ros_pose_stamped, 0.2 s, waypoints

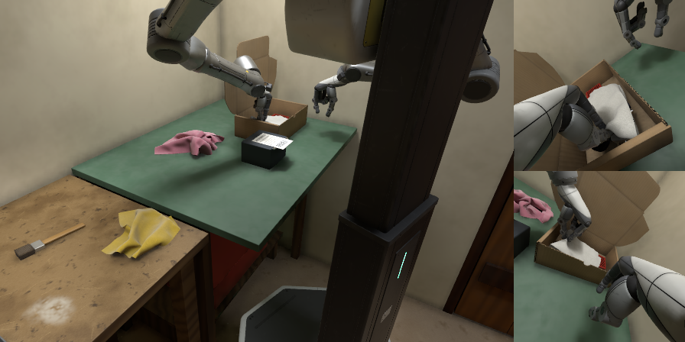R 353 -361 912, 0 0 -100, 100 0 0, 17, tips 15 28 134, 17 74 136, 7 47 80, -11 43 71. L 509 -203 869, 0 0 -100, -34 94 0, 0, tips 16 -37 134, 19 -53 135, 7 -48 68, -11 -47 60. Base. Camera -366 652 1350, 63 -60 -50, -68 -73 3
right_pose: {position: {x: 0.3535, y: -0.3615, z: 0.9119}, orientation: {x: -0.708, y: -0.706, z: 0.000, w: 0.002}}
right_gripper: {position: 0.0167}
right_thumb: {thumb_x: 0.0148, thumb_y: 0.0276, thumb_z: 0.1344}
right_index: {index_x: 0.0166, index_y: 0.0738, index_z: 0.1358}
right_middle: {middle_x: 0.0072, middle_y: 0.0472, middle_z: 0.0795}
right_ring: {ring_x: -0.0109, ring_y: 0.0433, ring_z: 0.0715}
left_pose: {position: {x: 0.5089, y: -0.2028, z: 0.8691}, orientation: {x: -0.174, y: 0.985, z: 0.001, w: 0.001}}
left_gripper: {position: 0.0000}
left_thumb: {thumb_x: 0.0163, thumb_y: -0.0371, thumb_z: 0.1344}
left_index: {index_x: 0.0189, index_y: -0.0530, index_z: 0.1350}
left_middle: {middle_x: 0.0066, middle_y: -0.0482, middle_z: 0.0679}
left_ring: {ring_x: -0.0111, ring_y: -0.0471, ring_z: 0.0604}
base: {forward: 0.0000, left: 0.0000, turn_left: 0.000}

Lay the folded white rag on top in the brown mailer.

right_pose: {position: {x: 0.3535, y: -0.3613, z: 0.9120}, orientation: {x: -0.704, y: -0.710, z: -0.001, w: 0.004}}
right_gripper: {position: 0.0166}
right_thumb: {thumb_x: 0.0151, thumb_y: 0.0269, thumb_z: 0.1348}
right_index: {index_x: 0.0165, index_y: 0.0735, index_z: 0.1358}
right_middle: {middle_x: 0.0071, middle_y: 0.0473, middle_z: 0.0797}
right_ring: {ring_x: -0.0109, ring_y: 0.0430, ring_z: 0.0710}
left_pose: {position: {x: 0.5089, y: -0.2028, z: 0.8611}, orientation: {x: -0.171, y: 0.985, z: 0.001, w: 0.001}}
left_thumb: {thumb_x: 0.0193, thumb_y: -0.0661, thumb_z: 0.1224}
left_index: {index_x: 0.0237, index_y: -0.0252, index_z: 0.1203}
left_middle: {middle_x: 0.0066, middle_y: -0.0477, middle_z: 0.0683}
left_ring: {ring_x: -0.0110, ring_y: -0.0464, ring_z: 0.0603}
